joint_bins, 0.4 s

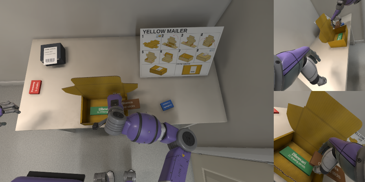R joints 90 33 -62 122 36 -97 64, 505 -53 934, 4 0 -100, 99 10 4, 43, tips 15 16 124, 21 74 125, 4 75 125, -12 75 122. L joints 42 68 15 99 96 -86 -35, 456 401 998, 7 -5 -100, -70 71 -8, 60, tips 15 -10 124, 21 -84 125, 4 -84 125, -12 -85 122. Torso joints 388. Base. Camera 314 -146 1721, 32 -3 -95, -4 -100 1

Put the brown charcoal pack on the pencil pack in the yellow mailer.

138 71 110 85 112 110 150 76 128 128 128 128 128 128 128 128 128 128 128 128 128 128 128 128 128 128 128 159 128 128 128 128 128 128 128 128 128 128 128 128 128 128 128 128
